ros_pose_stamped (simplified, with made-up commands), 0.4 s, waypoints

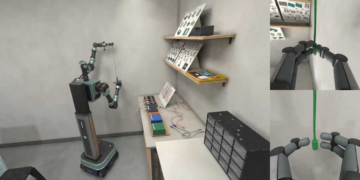R 586 -100 1154, 77 62 -15, 63 -78 4, 22, tips 0 -20 130, 12 19 131, -12 19 130. L 574 -109 1724, 65 -76 -3, 76 65 0, 3, tips 0 10 145, 12 -10 146, -12 -10 147. Base. Camera -1220 -1296 1800, 84 41 -35, 41 -91 -8
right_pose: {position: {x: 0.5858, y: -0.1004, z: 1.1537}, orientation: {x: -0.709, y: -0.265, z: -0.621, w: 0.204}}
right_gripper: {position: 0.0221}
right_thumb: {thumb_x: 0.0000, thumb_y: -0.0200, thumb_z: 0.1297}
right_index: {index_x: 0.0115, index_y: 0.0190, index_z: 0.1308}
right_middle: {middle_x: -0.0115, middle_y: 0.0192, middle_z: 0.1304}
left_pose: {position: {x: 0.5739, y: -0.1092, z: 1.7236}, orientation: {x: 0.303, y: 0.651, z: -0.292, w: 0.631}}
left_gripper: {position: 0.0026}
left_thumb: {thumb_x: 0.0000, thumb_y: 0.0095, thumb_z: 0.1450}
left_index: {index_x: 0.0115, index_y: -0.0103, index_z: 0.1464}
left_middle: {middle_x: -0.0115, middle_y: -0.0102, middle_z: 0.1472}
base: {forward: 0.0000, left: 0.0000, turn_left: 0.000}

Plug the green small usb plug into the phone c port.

right_pose: {position: {x: 0.5841, y: -0.1003, z: 1.1536}, orientation: {x: -0.712, y: -0.263, z: -0.618, w: 0.206}}
right_gripper: {position: 0.0079}
right_thumb: {thumb_x: 0.0000, thumb_y: -0.0141, thumb_z: 0.1297}
right_index: {index_x: 0.0115, index_y: 0.0105, index_z: 0.1308}
right_middle: {middle_x: -0.0115, middle_y: 0.0106, middle_z: 0.1304}
left_pose: {position: {x: 0.5736, y: -0.1093, z: 1.7238}, orientation: {x: 0.303, y: 0.651, z: -0.292, w: 0.631}}
left_gripper: {position: 0.0000}
left_thumb: {thumb_x: 0.0000, thumb_y: -0.0038, thumb_z: 0.1389}
left_index: {index_x: 0.0115, index_y: -0.0001, index_z: 0.1422}
left_middle: {middle_x: -0.0115, middle_y: 0.0019, middle_z: 0.1422}
base: {forward: 0.0000, left: 0.0001, turn_left: 0.001}
